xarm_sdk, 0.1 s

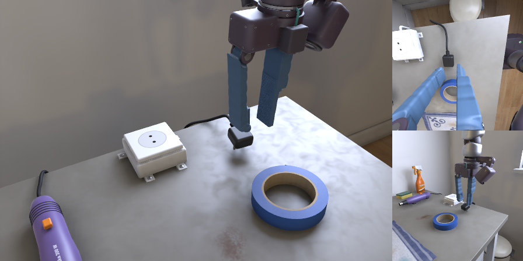R 463 -113 824, 7 -4 -100, -100 -7 -7, 37. Camera 775 303 1165, -33 -75 -58, -90 44 -5
arm.set_servo_cartesian([463.0, -113.0, 824.1, -176.2, -2.3, -86.4])
arm.set_gripper_position(272)

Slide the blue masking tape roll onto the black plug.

arm.set_servo_cartesian([470.2, -63.9, 828.8, -175.0, -1.4, -90.3])
arm.set_gripper_position(236)
